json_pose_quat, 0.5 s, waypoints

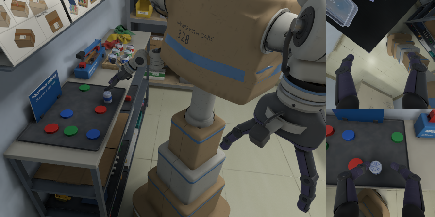R 211 -434 97, 50 -50 -71, -70 -71 0, 48, tips 0 -33 146, 0 32 146. L 348 399 418, 0 0 -100, 0 -100 0, 126, tips 0 75 146, 0 -74 147. Base. Camera 638 462 722, -53 -58 -62, -77 63 6
{"right": {"position": [0.211, -0.434, 0.097], "rotation": [0.146, 0.856, -0.352, 0.351], "gripper": 0.048, "thumb": [0.000, -0.033, 0.146], "index": [0.000, 0.032, 0.146]}, "left": {"position": [0.348, 0.399, 0.418], "rotation": [0.001, 1.000, 0.000, -0.001], "gripper": 0.126, "thumb": [0.000, 0.075, 0.146], "index": [0.000, -0.074, 0.147]}, "base": [0.000, 0.000, 0.000]}

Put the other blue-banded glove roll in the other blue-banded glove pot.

{"right": {"position": [0.222, -0.424, 0.090], "rotation": [0.133, 0.865, -0.327, 0.356], "gripper": 0.049}}
